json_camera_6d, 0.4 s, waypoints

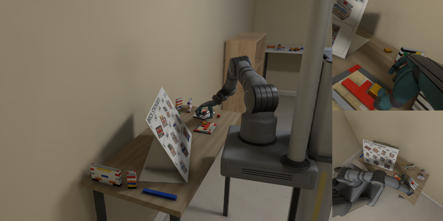R 206 45 1542, -20 98 -3, -96 -19 21, 23, tips 13 15 90, 14 64 92, 5 36 62. Base. Camera 654, -3 -93 -37
{"arm": {"position": [0.206, 0.045, 1.542], "rotation": [-0.200, -0.076, -0.977, -0.958, -0.192, 0.211], "gripper": 0.023, "thumb": [0.013, 0.015, 0.090], "index": [0.014, 0.064, 0.092], "middle": [0.005, 0.036, 0.062]}, "base": [0.000, 0.000, 0.000]}

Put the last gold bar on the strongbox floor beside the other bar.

{"arm": {"position": [0.180, 0.046, 1.557], "rotation": [0.067, 0.409, -0.910, -0.982, -0.132, -0.132], "gripper": 0.023, "thumb": [0.013, 0.014, 0.091], "index": [0.013, 0.064, 0.092], "middle": [0.005, 0.037, 0.062]}, "base": [0.000, 0.000, 0.000]}
